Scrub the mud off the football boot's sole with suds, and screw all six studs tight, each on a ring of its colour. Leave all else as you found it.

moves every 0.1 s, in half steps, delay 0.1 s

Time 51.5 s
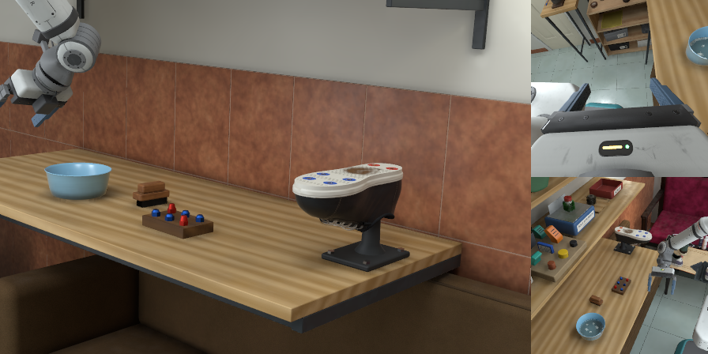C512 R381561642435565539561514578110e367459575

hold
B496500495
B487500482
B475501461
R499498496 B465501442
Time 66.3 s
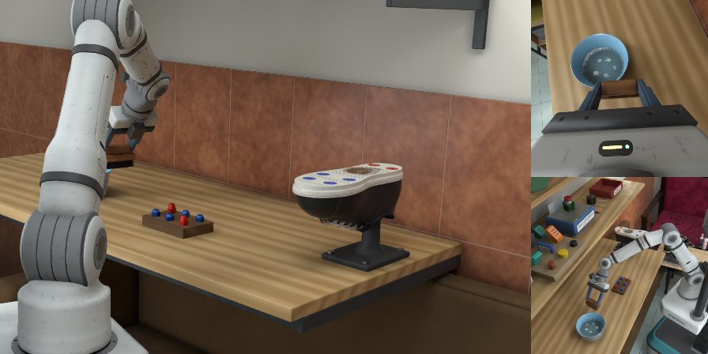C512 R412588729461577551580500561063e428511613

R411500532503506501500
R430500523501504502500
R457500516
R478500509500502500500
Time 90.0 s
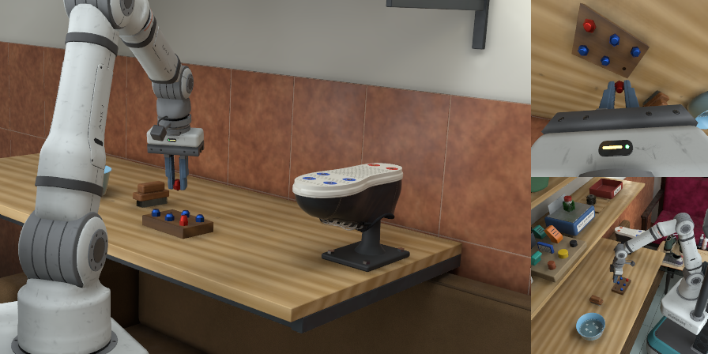C512 R462595680507597525401503517016e434499585

R594456467527490479500
R598460465525490475500
R598460465522490472500
R599460463517490469500
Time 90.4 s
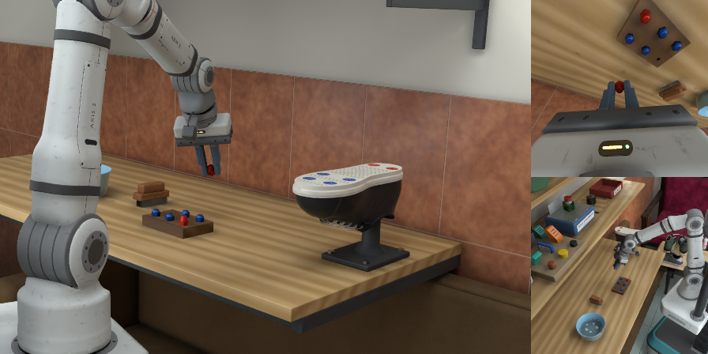C512 R483586672520588543402517511016e432496572

R599460461509488470500
R599460461503486470500
R598464459493486473500
R597464457487486475500
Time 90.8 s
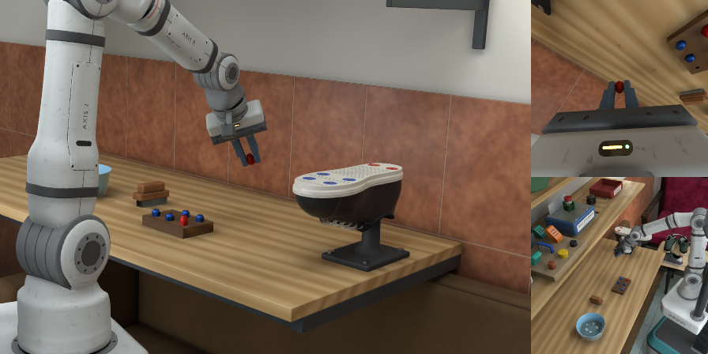C512 R503578664534581548407537501016e432495567

R597464457480486479500
R595466456476486485500
R592470455471486495500
R594472452467488502500
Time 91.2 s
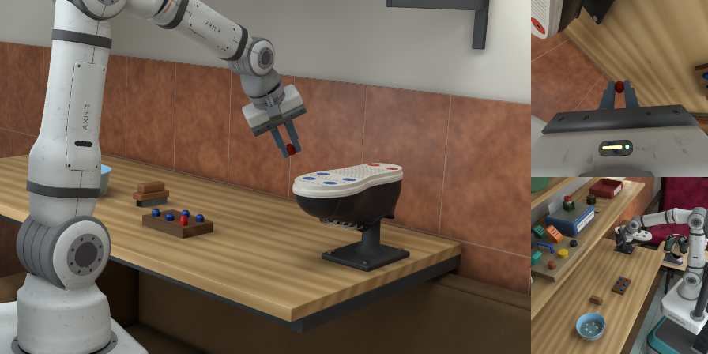C512 R523571654537585538412546484016e436496569

R593478450467490509500
R593486450467490515500
R593492450470490518500
R594496452471488520500
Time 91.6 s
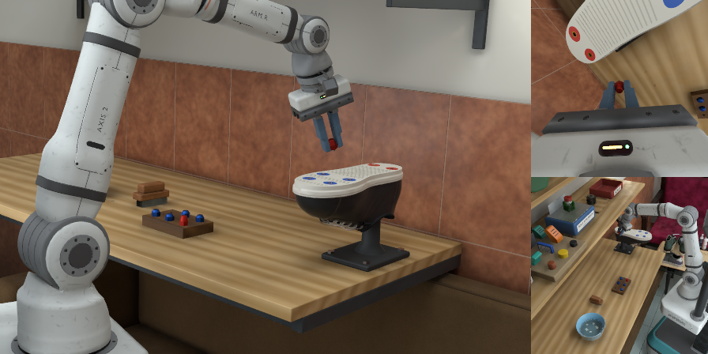C512 R542567643525595520410531468016e452500578

R591498451473488521500
R588502454476488523500
R572510461481486525500
R549516471483486525500
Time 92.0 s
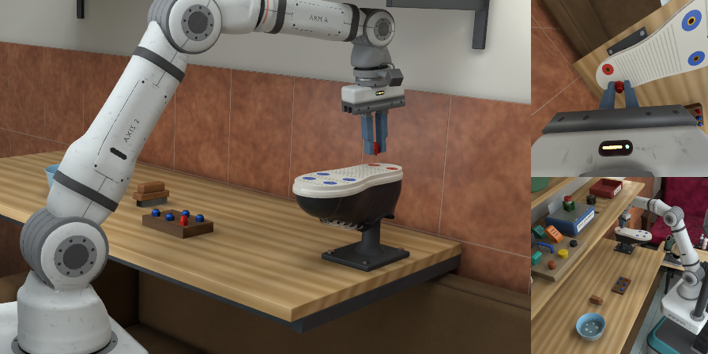C512 R560568633507600505411508456016e474511586

R524516484488484515500
R507514496496484506500
R498506501500488500500
R500504500
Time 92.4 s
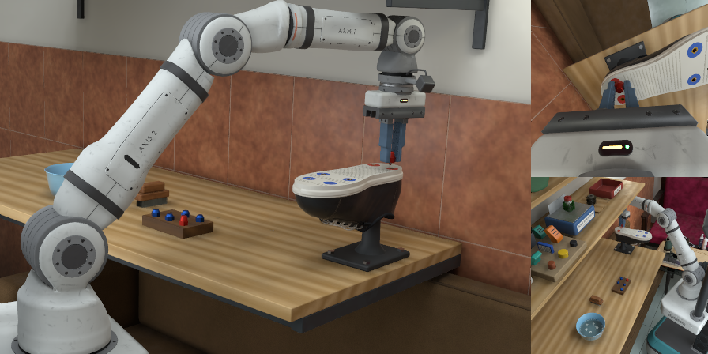C512 R563571631500600500415500447016e481517588

R500502500
hold
hold
hold
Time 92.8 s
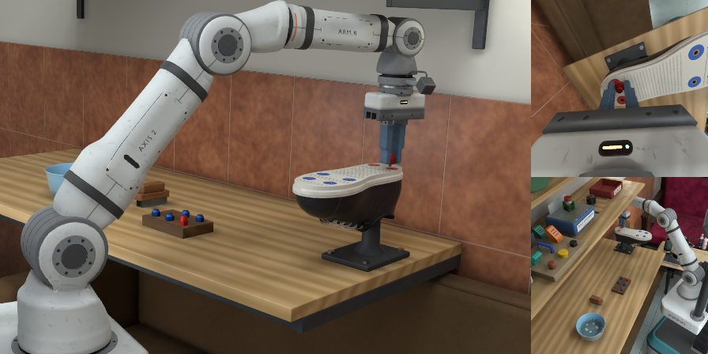C512 R563571631500600500416500446016e481516588

R504500507
R508502512
R508506510
R503508503
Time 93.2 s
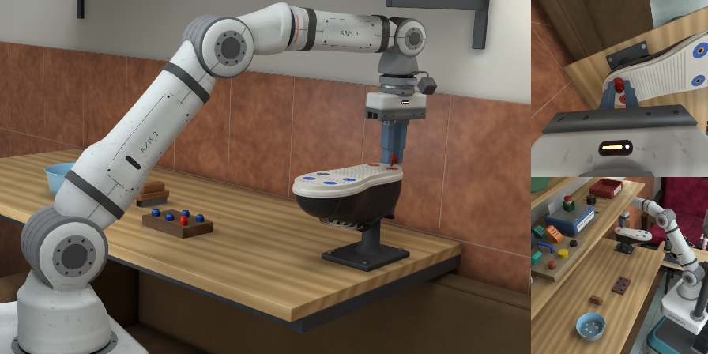C512 R565572633500600500416500446016e482518590

R500508500
R500512500500506500500
R500508500500542500500
R499504498500582500500
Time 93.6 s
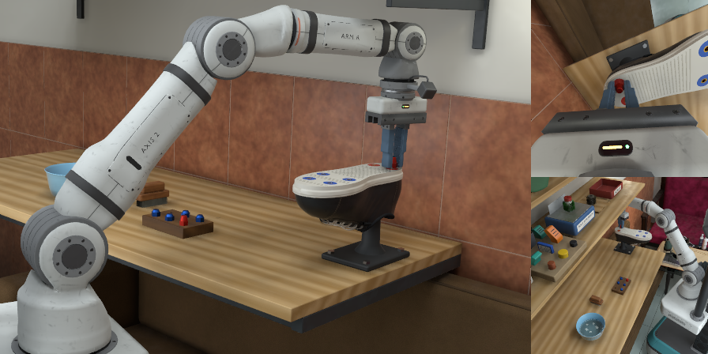C512 R565573633500600500410500457016e482518590

R499504498500604500500
R499504498500608500500
R499504498500608500500
R499504498500608500500
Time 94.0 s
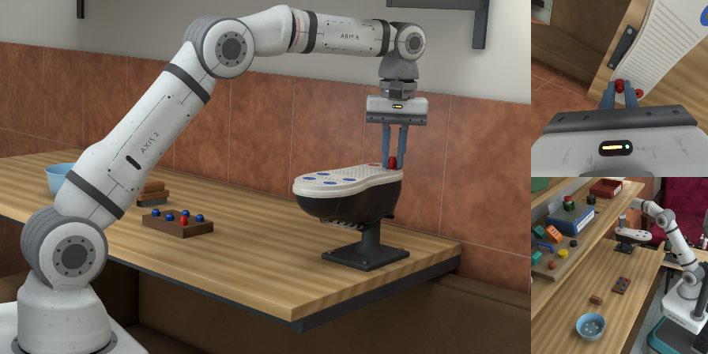C512 R565573633500600500405500531016e482518590

R499504498500610500500
R499504498500610500500
R499504498500608500500
R499504498500608500500
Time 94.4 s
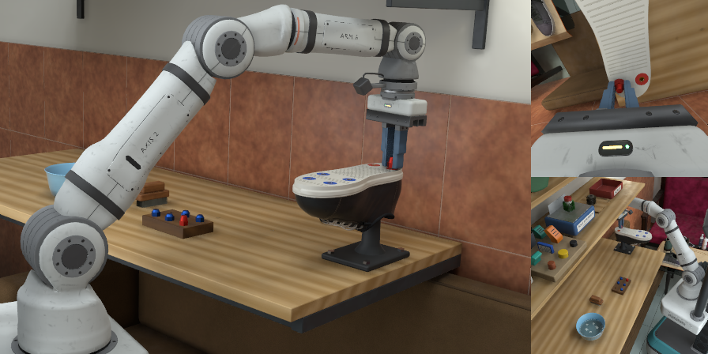C512 R565573633501600500454500589016e482518590

R499504498500608500500
R499504498501608502500
R499504498501610502500
R499504498498610501500
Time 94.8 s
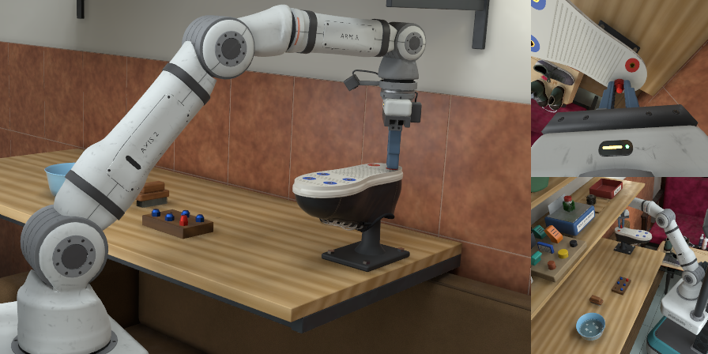C512 R565573633500600500530500595016e482518590

R499504498498608501500
R499504498500608500500
R499504498500608500500
R499504498500608500500
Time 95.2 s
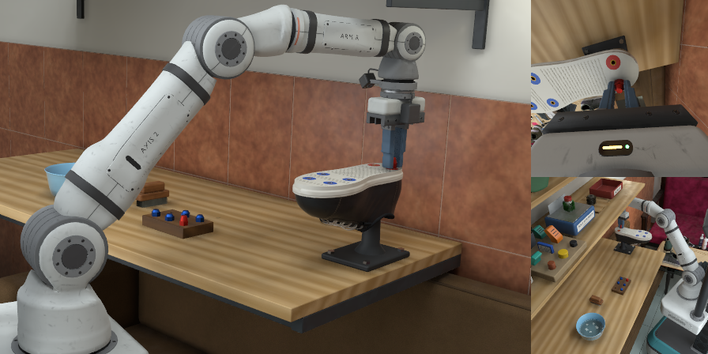C512 R565574633500600500589500546016e482518590

R499504498500608500500
R499504498501610502500
R499504498501610502500
R499504498498606501500
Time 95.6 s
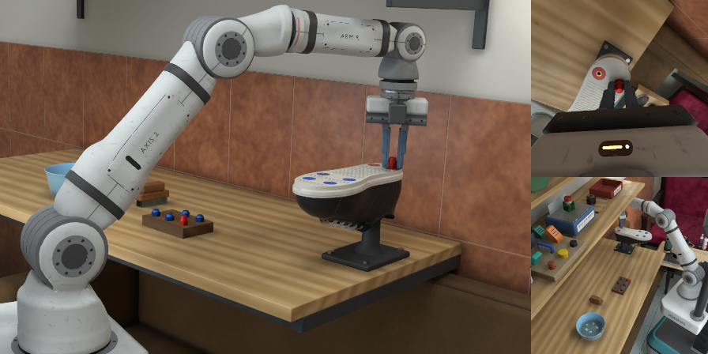C512 R565574633500600500595500470016e482518590

R499504498498590501500
R499504498500570500500
R499504498500542500500
hold
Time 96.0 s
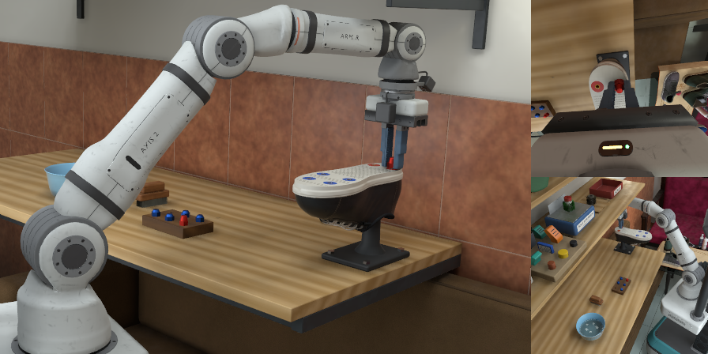C512 R565574633500600500569500427016e482518590

hold
hold
R500502500498484501510
R500500500498464501500
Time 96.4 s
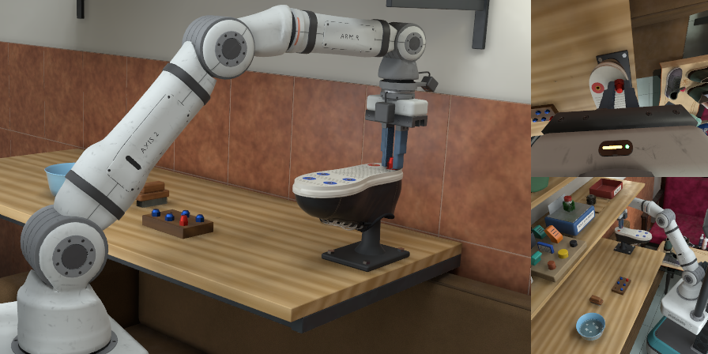C512 R565574633500600500571500429017e482518590

R500500500500430500500
R499498498503402501500
R499498498501388502500
R500500500500386500500
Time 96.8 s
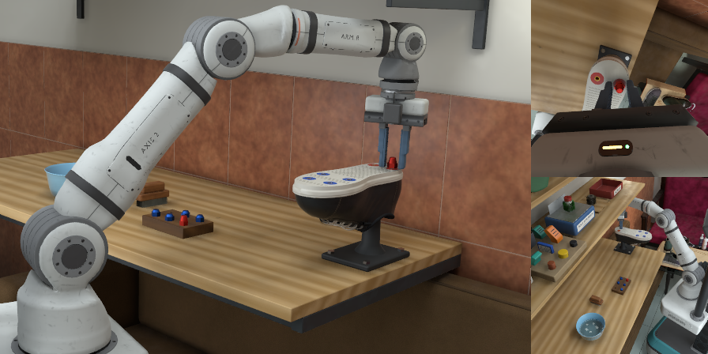C512 R565574632500600500599500485026e483518590

R498500501500386500500
R500500500500386500500
R500500500500386500500
R500500500502386499500
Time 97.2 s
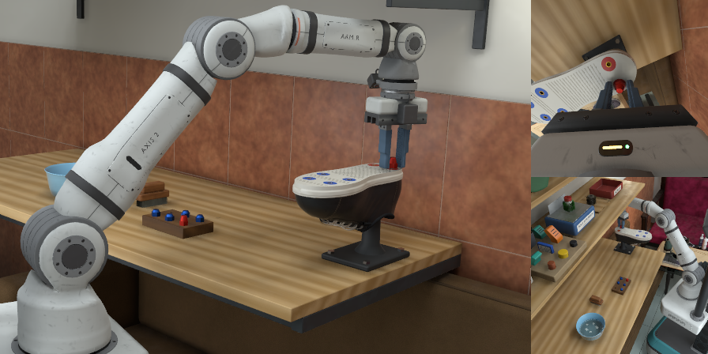C512 R565574633500600499578500563026e482518590

R499498498501384502500
R499498498500384500500
R500500500500386500500
R498500501500386500500
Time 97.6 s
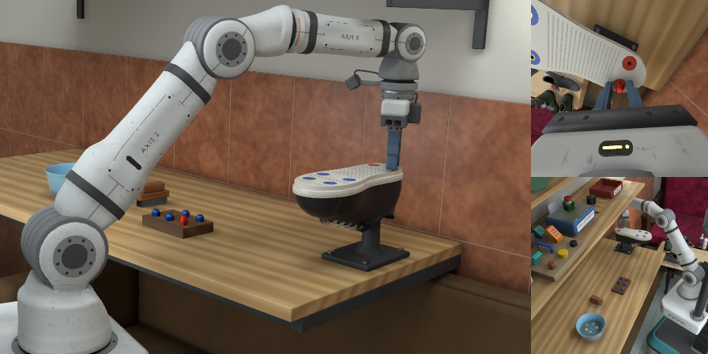C512 R565574632500600500505500600026e482518590

R500500500500386500500
R500500500500390500500
R500498500500416500500
R500500500500444500500
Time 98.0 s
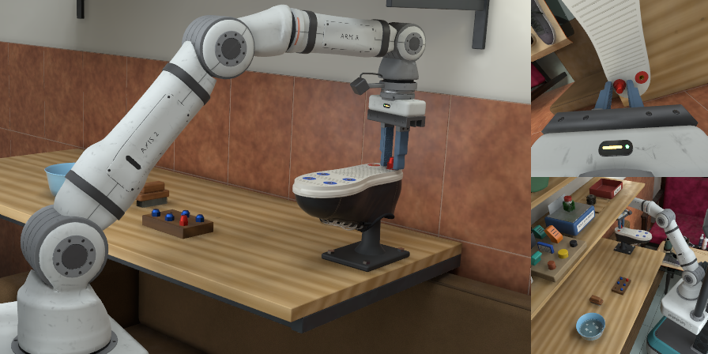C512 R565574633500600500436500577026e482518590

R500500500500460500500
R499498498500462500500
R500498500500462500500
R500500500500458500500
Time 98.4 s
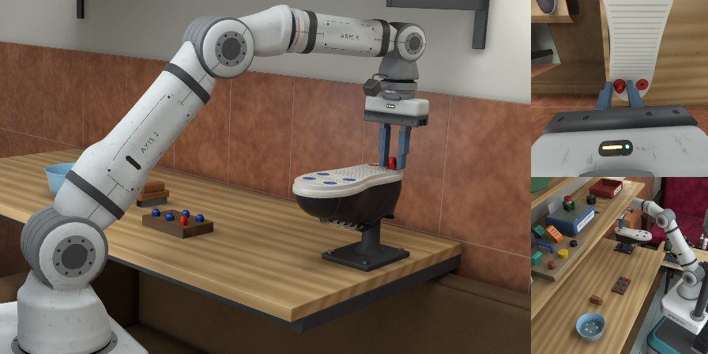C512 R565573633500600500416500554026e482518590

R500500500500432500500
R500500500500404500500
R500500500500390500500
R498500501500386500500
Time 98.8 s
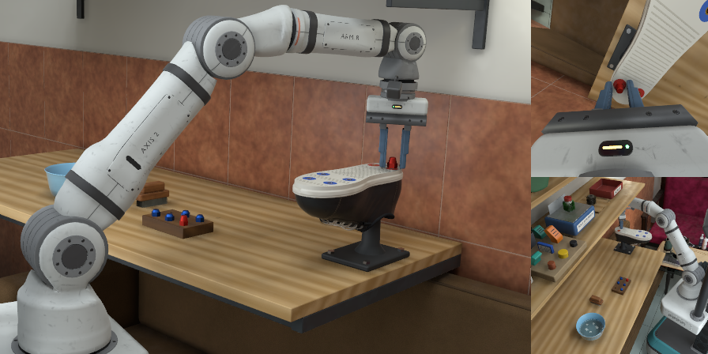C512 R565574633500600500400500495026e482518590

R498500501500386500500
R500500500500386500500
R500500500500386500500
R499498498500392500474
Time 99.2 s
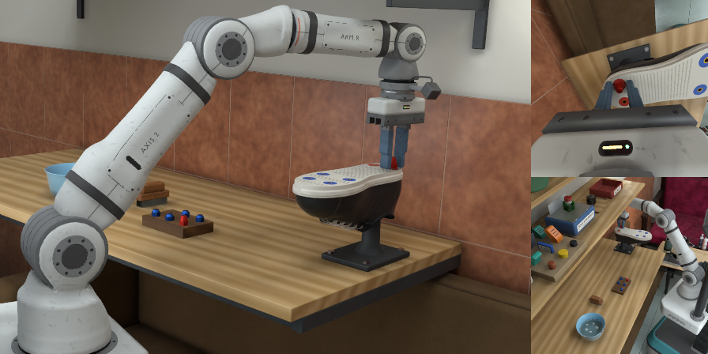C512 R565574633500600500436500423026e482518590

R499498498500422500500
hold
R500500500500530500500
R500500500500582500500
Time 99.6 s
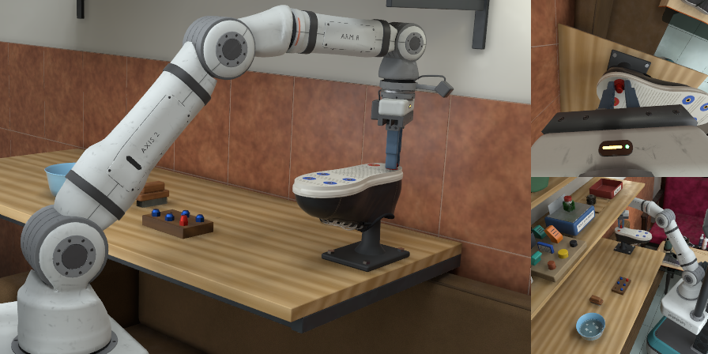C512 R565574633500600500457500409016e482518590

R500500500500608500500
R500500500500614500500
R500500500500614500500
R500500500500614500500
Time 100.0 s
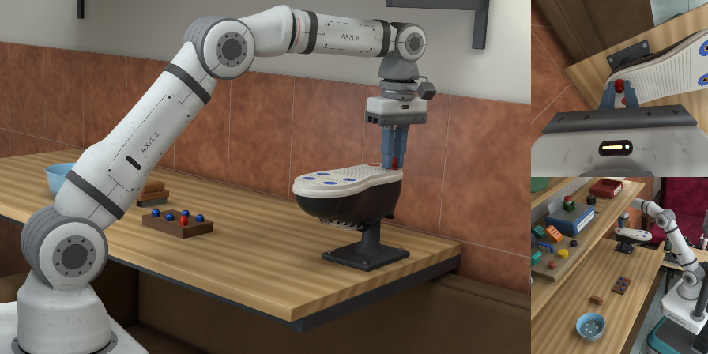C512 R565574633500600500405500468016e482518590

R500500500500614500500
R500500500500614500500
R500500500500614500500
R500500500500614500500
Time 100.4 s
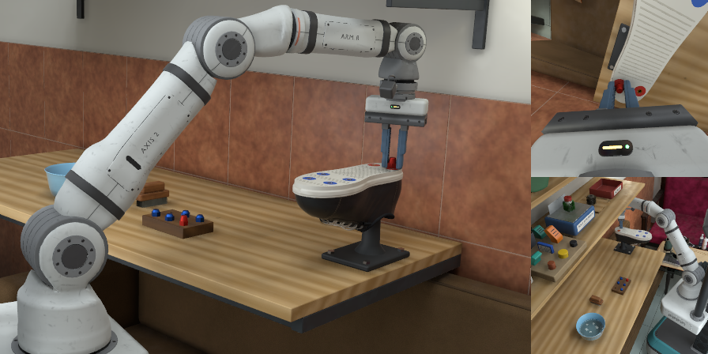C512 R565574633500600500412500548016e482518590

R500500500498614501500
R500500500498614501500
R500500500500614500500
R500500500500614500500
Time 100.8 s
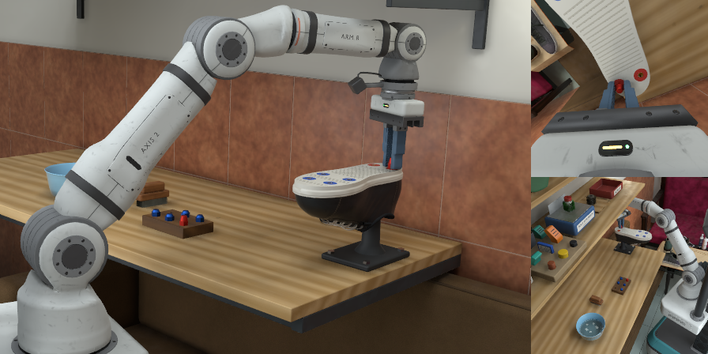C512 R565574633500600500476500597016e482518590

R500500500500614500500
R500500500500614500500
R500500500500614500500
R500500500500614500500
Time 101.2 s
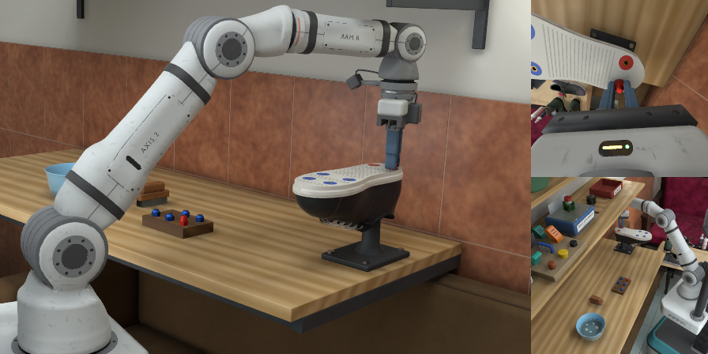C512 R565574633500600500556500583016e482518590

R499500498498614501500
R499500498498614501500
R499500498500614500500
R499500498500616500500
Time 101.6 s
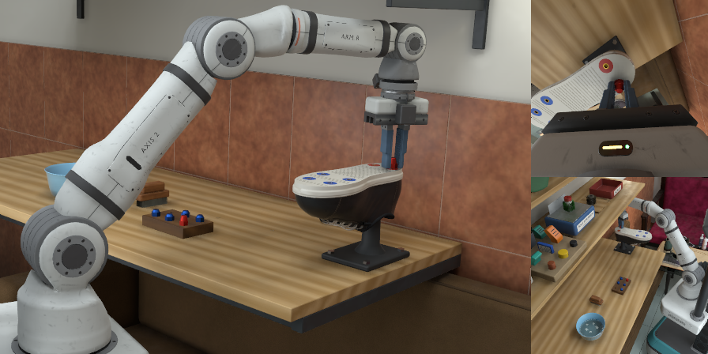C512 R565574633500600500599500515016e482518590

R499500498498614501500
R499500498498610501500
R499500498498596501500
R499500498498576501500
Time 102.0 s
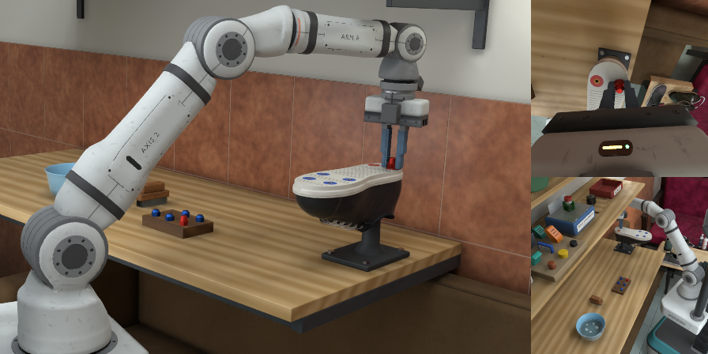C512 R565574633500600500581500441016e482518590

R499500498500542500500
R499500498500516500500
hold
hold
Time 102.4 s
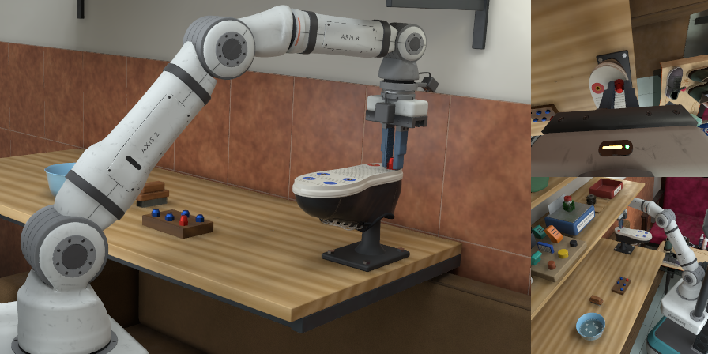C512 R565574633500600500567500426016e482518590

R499500498500482500510
R499500498500460500500
R499500498500428500500
R500500500500402500500
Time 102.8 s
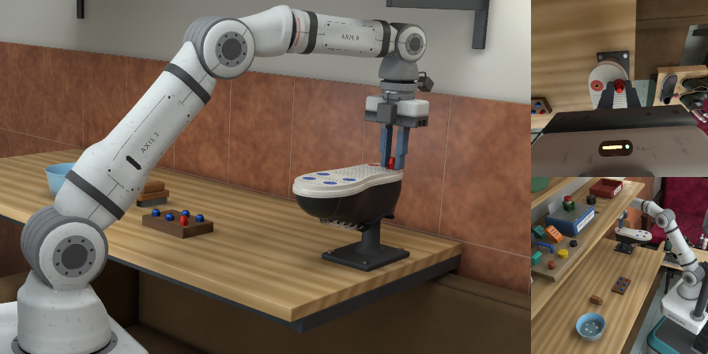C512 R565574632500600500585500448026e482518590

R501500502500388500500
R500500500500386500500
R500498500500386500500
R498498501500386500500
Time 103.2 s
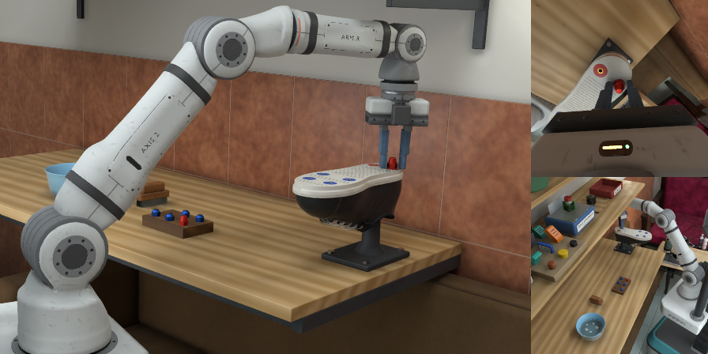C512 R565574632500600500596500526026e482518590

R498500501500384500500
R500500500500384500500
R500498500500386500500
R500500500500386500500
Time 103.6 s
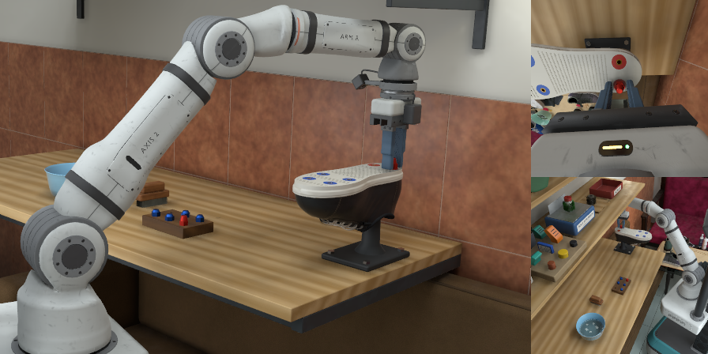C512 R565574633500600500545500589026e482518590

R500500500501386502500
R499500498501386502500
R500500500500386500500
R500498500500386500500
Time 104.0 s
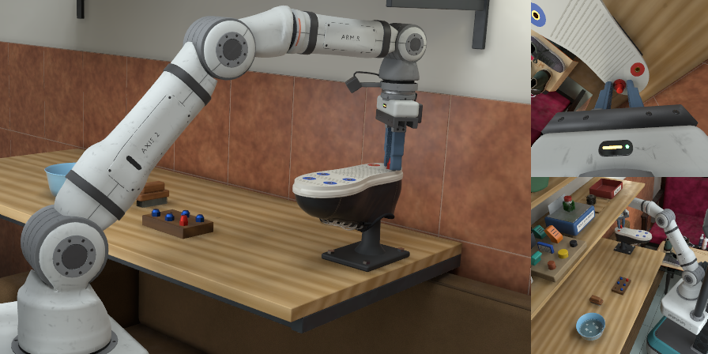C512 R565574633500600500464500593026e482518590

R500498500500386500500
R500500500500384500500
R497500499502384499500
R500500500500386500500
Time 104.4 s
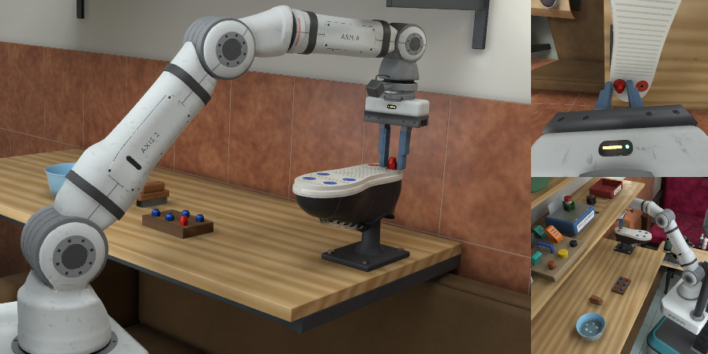C512 R565574633500600500407500536026e482518590

R500500500500386500500
R500500500500386500500
R499498498500386500500
R499498498500386500500
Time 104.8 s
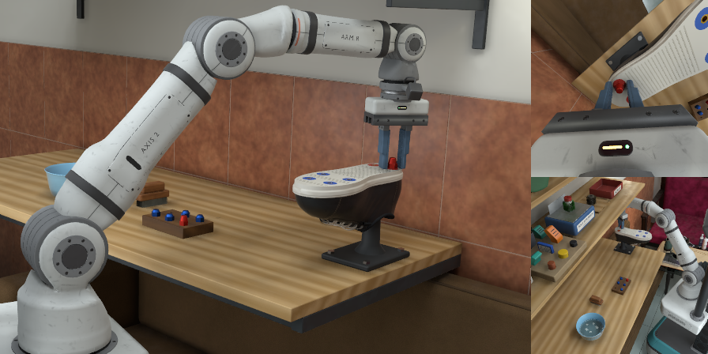C512 R565574632500600500411500455026e482518590

R500500500500386500500
R500500500500392500474
R500500500500422500500
hold
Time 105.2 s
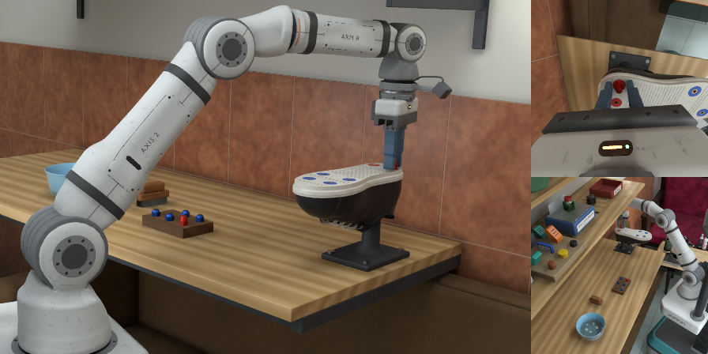C512 R565574633500600500463500407018e482518590

R498500501500530500500
R500500500500582500500
R500500500500608500500
R500500500500614500500
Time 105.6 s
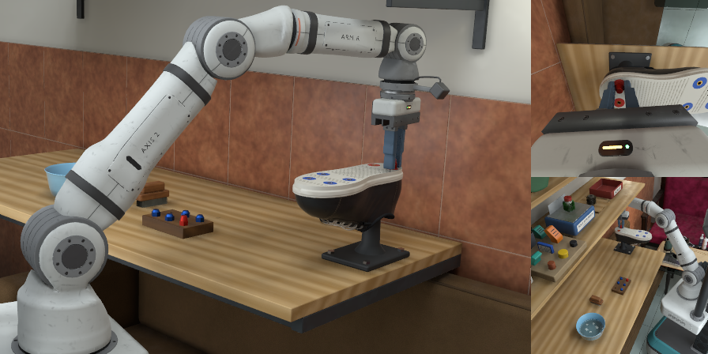C512 R565574633500600500427500432016e482518590

R500500500500614500500
R500500500500614500500
R500500500500614500500
R500500500500614500500
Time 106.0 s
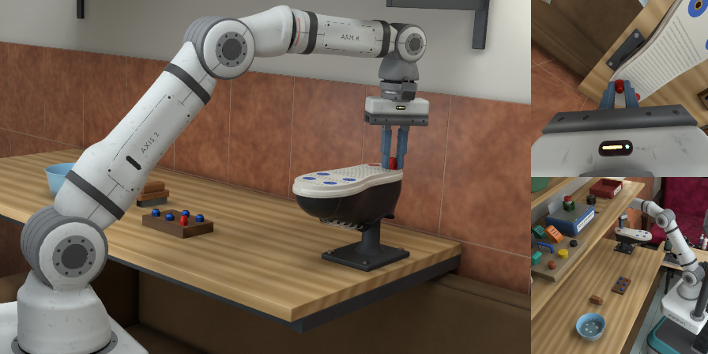C512 R565574633500600500400500509016e482518590

R500500500500614500500
R500500500500614500500
R500500500500614500500
R500500500500614500500
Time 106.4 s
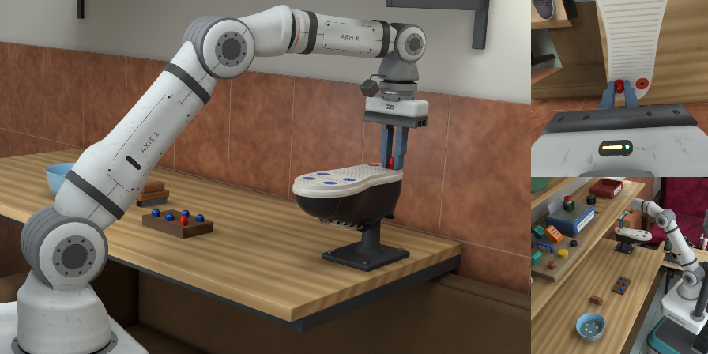C512 R565574633500600500439500579016e482518590

R500500500500614500500
R500500500500614500500
R500500500500614500500
R500500500500614500500
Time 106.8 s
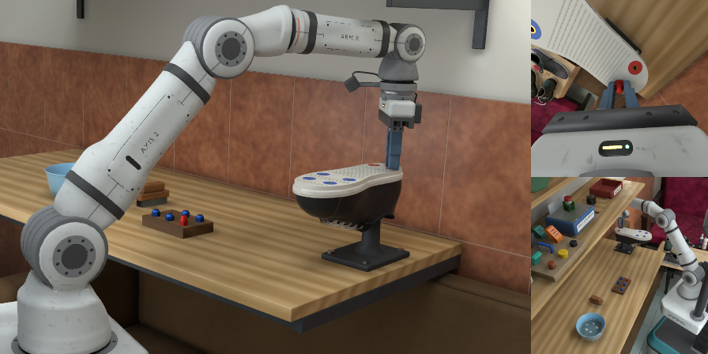C512 R565574633500600500517500598016e482518590

R500500500500614500500
R500500500500614500500
R499500498498616501500
R499500498498616501500
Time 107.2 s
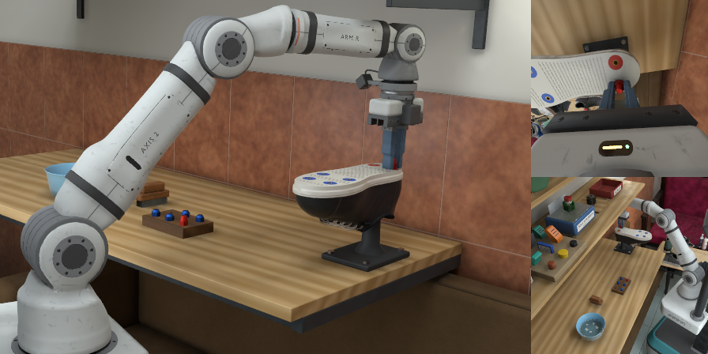C512 R565574633500600500585500553016e482518590

R499500498500614500500
R499500498500614500500
R499500498498614501500
R499500498498610501500
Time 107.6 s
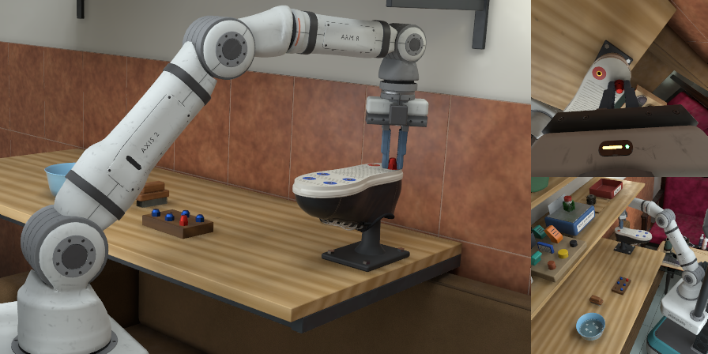C512 R565574633500600500596500473016e482518590

R499500498500596500500
R499500498500574500500
R499500498498542501500
R499500498498516501500
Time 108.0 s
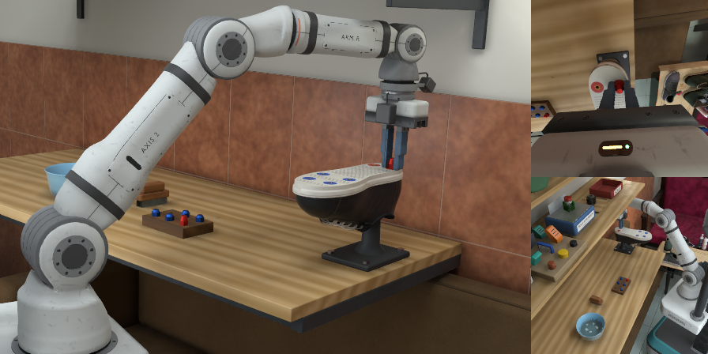C512 R565574633500600500569500427016e482518590

hold
R499500498500500500500
hold
hold
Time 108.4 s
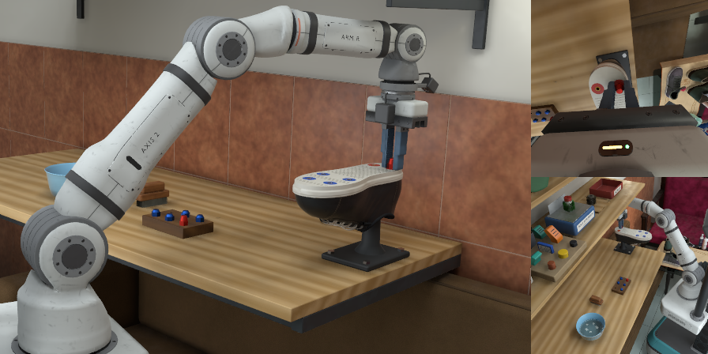C512 R565574633500600500568500426016e482518590

R499500498500482500510
R499500498500462500500
R499500498500430500500
R499500498500402500500
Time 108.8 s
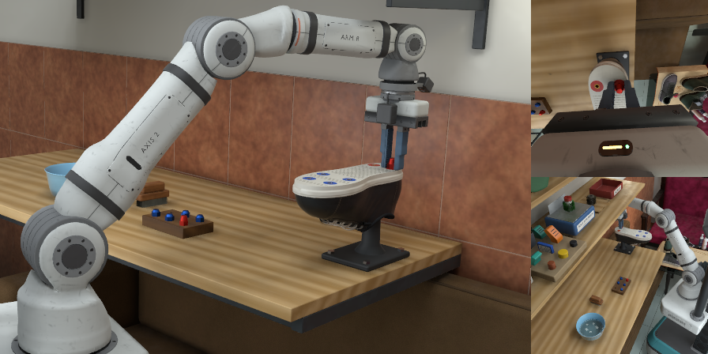C512 R565574632500600500585500447026e482518590

R500498500500388500500
R501498502500386500500
R500498500500384500500
R498500501501384502500
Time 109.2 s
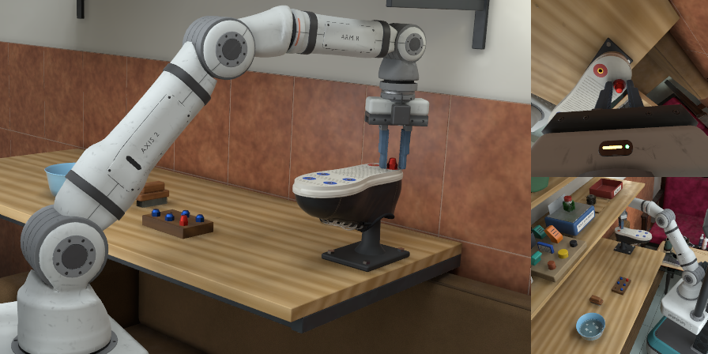C512 R565574633500600499596500527026e482518590

R498500501501386502500
R500500500500386500500
R500500500502386499500
R500498500500386500500
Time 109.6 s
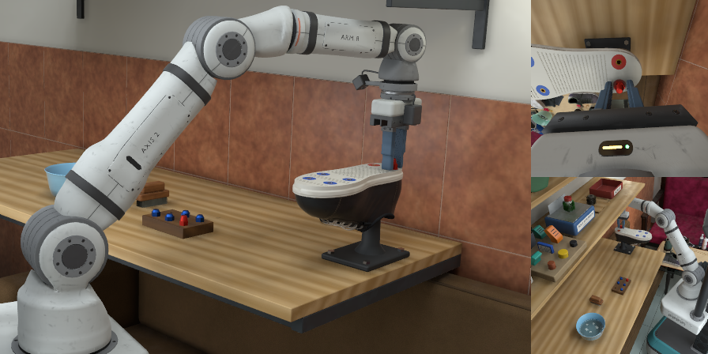C512 R565574633500600500545500589026e482518590

R500500500500386500500
R500500500500384500500
R499498498500384500500
R500498500500386500500
